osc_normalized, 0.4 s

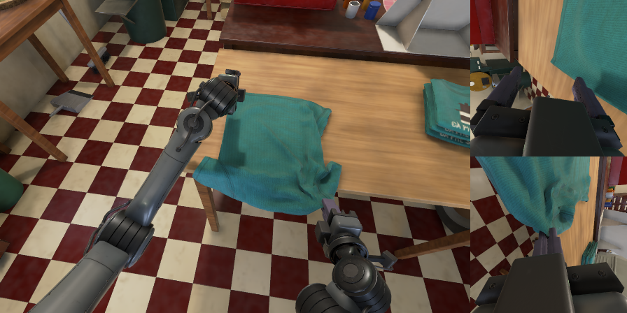R 450 -192 811, 85 0 -53, 53 0 85, 5. L 761 89 868, 80 -5 -60, -60 3 -80, 89. Base. Head 8 58. Camera 229 10 1346, 53 7 -85, 14 -99 0

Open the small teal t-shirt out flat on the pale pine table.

[0.000, 0.000, 0.000, 0.000, 0.000, 0.000, 0.85, 0.173, -0.046, -0.048, 0.019, 0.086, 0.081, -0.90, 0.000, 0.000, 0.000, 0.000, 0.000]
